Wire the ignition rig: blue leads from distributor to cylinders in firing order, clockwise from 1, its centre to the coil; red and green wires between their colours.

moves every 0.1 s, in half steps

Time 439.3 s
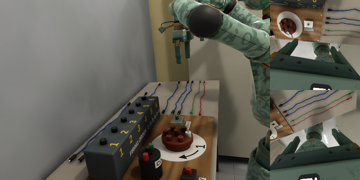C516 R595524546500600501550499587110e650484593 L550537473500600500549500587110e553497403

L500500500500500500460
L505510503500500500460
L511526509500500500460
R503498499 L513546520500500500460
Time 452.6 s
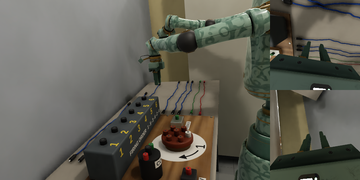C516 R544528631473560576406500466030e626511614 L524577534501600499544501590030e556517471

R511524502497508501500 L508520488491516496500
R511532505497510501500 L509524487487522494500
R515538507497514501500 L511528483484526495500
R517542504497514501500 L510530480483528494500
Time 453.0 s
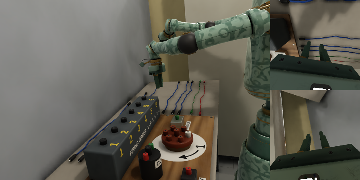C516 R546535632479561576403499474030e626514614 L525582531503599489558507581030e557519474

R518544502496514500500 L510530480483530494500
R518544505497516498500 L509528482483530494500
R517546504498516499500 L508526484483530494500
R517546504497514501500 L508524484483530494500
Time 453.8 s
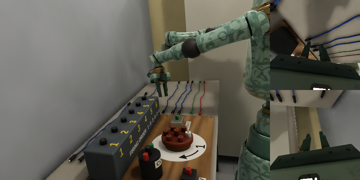C516 R554556634496565576400499496030e627524611 L528594524503592462589515544030e563526485

R519552503497516501500 L503516488483530494500
R519554503497516501500 L503514488483530494500
R519554503496514500500 L503512488483530494500
R521554501496514500500 L502510489483530494500
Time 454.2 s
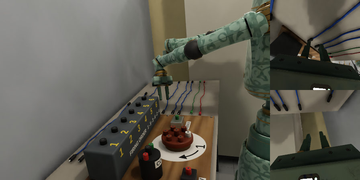C516 R558568634505567574400499508030e627530609 L529597521498587450597514520030e567529490

R521554501497514501500 L503508492483530494500
R521558501497514501500 L503506492483530494500
R521558501497514501500e498514489 L502506494483530494500
R522560500496514500500 L498504492483530494500
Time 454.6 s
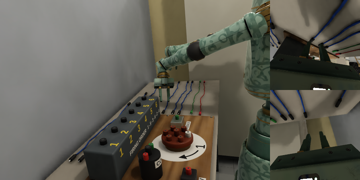C516 R562581635513568572402499519030e627534607 L529599520490580440599510496030e571531495

R522560500496514500500 L499502494483530494500
R522558500497514501500 L499500497483528494500
R519552500497512501500 L498498499486524496500
R516542501497508501500 L498496499491518496500
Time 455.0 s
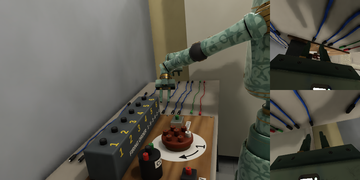C516 R567594635521570568404500529030e626538603 L528599519480573434597503474030e574533497

R513530499498506499500 L499498497492512497500
R506518499500504500500 L501498498494508498500
R503508499
L500500500500502500500
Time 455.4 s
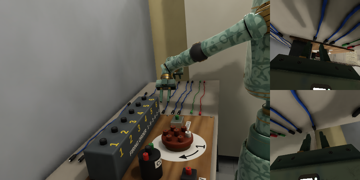C516 R568599635523570567405500532030e626539601 L528599519477570432595500468030e575533498

hold
hold
R505504510500500500496 L497504486500498500496
R510510521 L491510473
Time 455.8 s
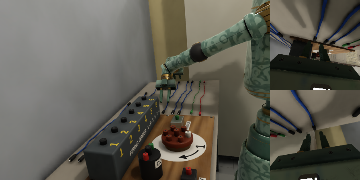C516 R569599636523570567405500532026e626540601 L528599518477570433595500468026e574534497

R513520528500498500500 L486518462
R514526530500496500500 L486526460
R511530526500496500500 L488530466502498501500
R509530520 L492530476
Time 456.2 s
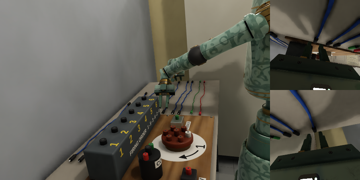C516 R571605642522570568405500530026e628541602 L525605510477570433595500469026e571536490

R505524508499498502500 L496524488500498500500
R502518501 L499518497
R500516500 L502512501
R500512500 L501508498
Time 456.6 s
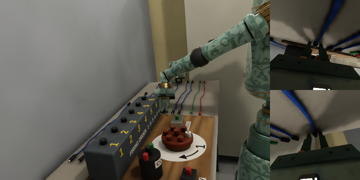C516 R572609644521571567404500530026e627542600 L525609508478570432595500470026e574539493

R499506497
hold
hold
R501502498498500499474 L500502500500500500474
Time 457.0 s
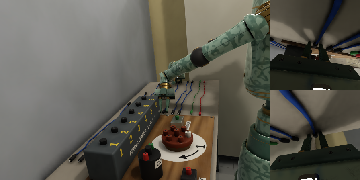C516 R572610644521570568404500529026e627542599 L525609508478570432595500469026e574539493

L500500500
R500500500499500502500
R500500500 L498498499
R499490497 L500490500
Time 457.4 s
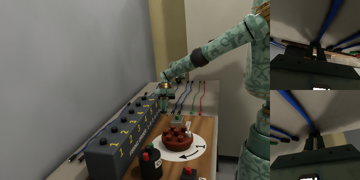C516 R572610644521571568404500529013e627542600 L525609508478570432595500469013e574539493

R499480494 L501478503503500499500
R498468489493500503500 L504468505508500498500e463474464
R496462481485500505500 L507464504515498495500
R492460469477500506500 L511462498524498492500
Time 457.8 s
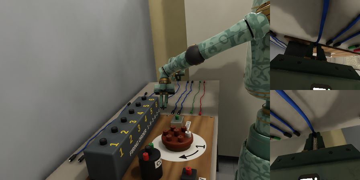C516 R571603640519576562404500529013e630541605 L525602510479576438595501470013e567534485

R489462455470502509500e515482531 L515462488530498491500
R486460441466502512500 L517462478534496488500
R484462433466500512500 L518464471535496489500
R484464425465500511500 L519464467535498489500
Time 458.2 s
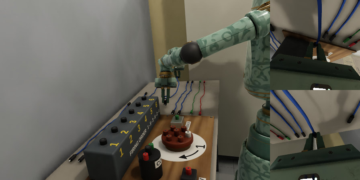C516 R567595627512590541404499529013e633538611 L529595505486590460596502471013e557527463

R483464420465500511500 L519466463535498489500
R482464414465500511500 L517466459535496489500
R481466412465500511500 L518468457535496489500
R480466406465500511500 L518470454535498489500
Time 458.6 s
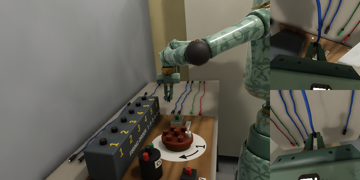C516 R563587608504599516405499530013e634537612 L533588496493599485597503474013e556525438

R479464403465502511500 L516472453535498489500
R480464402465502511500 L516474453535498489500
R481464404466500512500 L515476455535498489500
R483468413469500511500 L512480460531498492500
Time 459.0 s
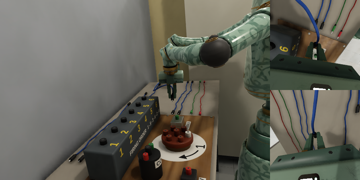C516 R559579587496599491405499531013e632536610 L536582486500599512597503476013e564523416

R485472424473500509500 L509484468526498493500
R489480443480500506500 L505488477520500494500
R494486461485500505500 L503492485515500495500
R499492480 L503496492
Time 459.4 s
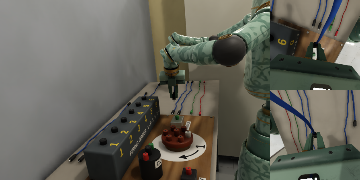C516 R557575576492597477405499531013e631537608 L537580481504597525597502477013e570521405

hold
R500500500
hold
hold
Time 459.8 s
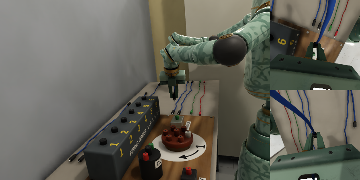C516 R557575575492597477405499531013e630537608 L538580481504597525597502477013e571521405

hold
hold
hold
hold
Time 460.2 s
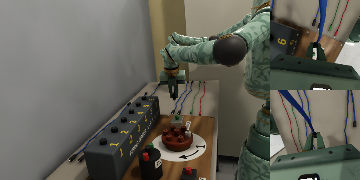C516 R557575575492597477405499531013e630537608 L537580481504597525597502477013e571521405

hold
hold
hold
hold
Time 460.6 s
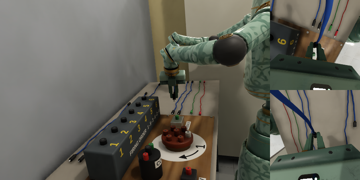C516 R557575576492597477405499531013e630537608 L537580481504597525597502477013e571521405

hold
B503507505
B507520515
B512535525
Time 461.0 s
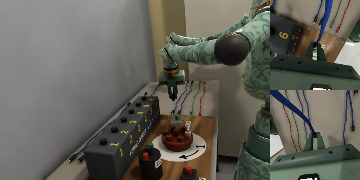C516 R551575569492597476404499528013e625537605 L534580474503597525598502480013e570521400

B515545532
B517550535
B517550535
B515544531
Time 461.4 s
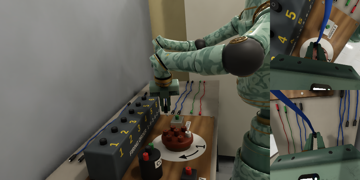C516 R531575542495597476402500519013e600537583 L523580446501597526599502489013e565521374

B511533524
B507519514
hold
hold
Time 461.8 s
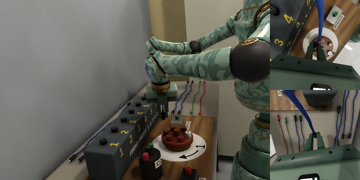C516 R521575527496597476401500514013e588537572 L518580431500597526600502494013e564521362

hold
hold
hold
hold
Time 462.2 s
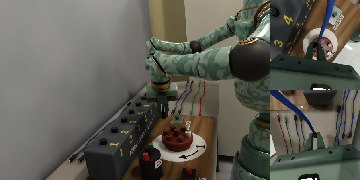C516 R522575528496597476401499514013e589537573 L519580432500597526600502494013e564521362

hold
hold
hold
hold
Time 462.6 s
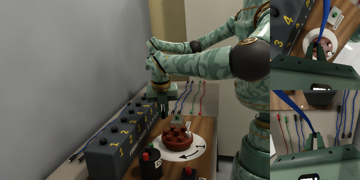C516 R522575528496597476401499514013e589537573 L519580432500597525600502494013e564521362

hold
hold
R494494484494500501500 L501500498506500499500
R486490467487500501500 L502502494513500499500
R477486447479500503500 L501504491520498499500
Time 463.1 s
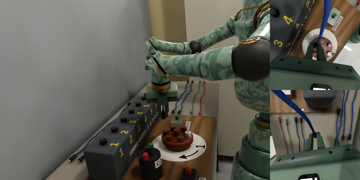C516 R520575525496596471401500514013e588537571 L519580431500595530600502494013e566521361

R470484433473500504500 L501506491525498497500
R463480421470500507500 L502506489531498496500
R458478414467500507500 L502504489533498497500
R455478411465500506500 L502502489534498498500
